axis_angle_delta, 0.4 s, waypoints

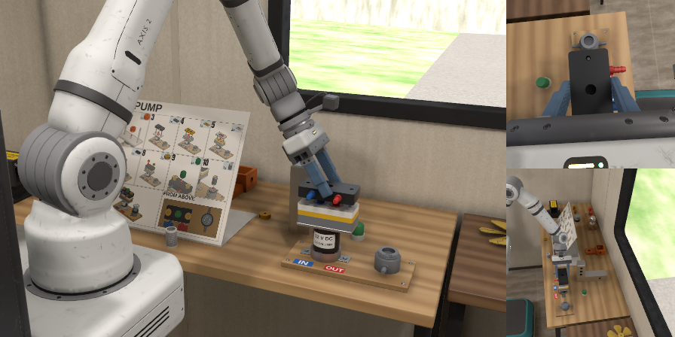R 509 -228 167, 1 -54 -84, -100 -3 0, 56. Base. Camera -508 -542 566, 85 40 -33, 43 -90 1

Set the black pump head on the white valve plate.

position: 0.0 0.0 -0.9; gripper: 4.4
base: 0.0 0.0 0.0
